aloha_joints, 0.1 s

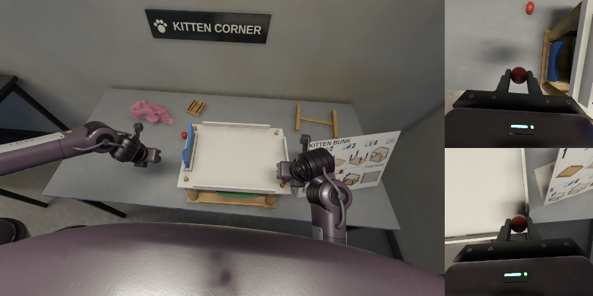R joints -19 -3 0 129 -24 -95 23, 388 -192 292, 26 0 -97, 0 -100 0, 32. L joints 55 73 -88 110 -43 -29 114, 442 320 230, 34 0 -94, 0 -100 0, 33. Torso joints 943. Base. Camera 122 9 879, 52 5 -85, 10 -100 0
[0.966, 1.280, -1.543, 1.922, -0.749, -0.506, 1.981, 0.30, -0.331, -0.045, 0.008, 2.245, -0.423, -1.658, 0.393, 0.29, 0.943, 0.000, 0.000, 0.000]

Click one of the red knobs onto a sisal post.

[0.989, 1.333, -1.510, 2.038, -0.837, -0.528, 2.059, 0.00, -0.339, -0.042, 0.008, 2.246, -0.424, -1.651, 0.395, 0.00, 0.942, 0.000, 0.000, 0.000]
